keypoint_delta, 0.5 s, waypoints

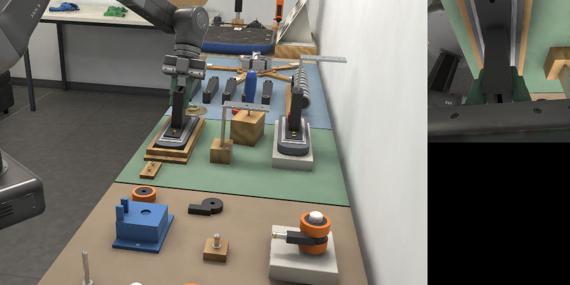R -79 394 1176, -12 91 -40, 99 7 -15, 28. Base. Camera 1267, 1 40 92, 100 -3 0

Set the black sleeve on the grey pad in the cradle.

R498504503531501492476496500 B500500500
